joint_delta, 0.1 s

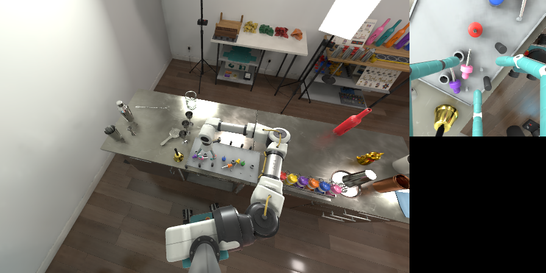R joints 81 40 -96 100 -99 80 82, 469 -107 116, -1 0 -100, -93 36 1, 66, tips 0 -40 199, 34 20 200, -34 19 200. Torso joints 540. Base. Camera 41 -20 1148, 49 -8 -87, -17 -98 0

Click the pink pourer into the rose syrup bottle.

R479436502439484489558501t500500500i500500500m500500500 B500500500
